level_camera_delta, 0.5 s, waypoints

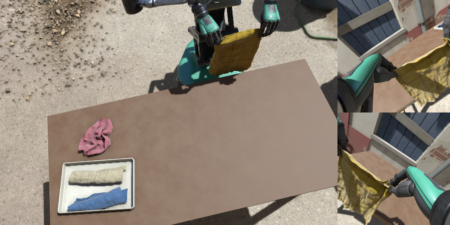R 158 1066 858, 29 92 -26, 34 -35 -87, 0, tips 17 40 125, 25 52 126, 9 50 127, -13 47 122, -27 49 109. L 371 1071 898, -16 92 -35, -5 34 94, 0, tips 16 -47 125, 24 -55 127, 4 -49 126, -13 -47 122, -28 -48 110. Base. Camera 2154, -6 91 42, 100 7 0

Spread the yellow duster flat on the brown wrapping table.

R505513476488502494501t502532485i495484492m497488494r500500500l499500500 L505514477486498500500t500487495i497515495m500505498l500500500 B500500500
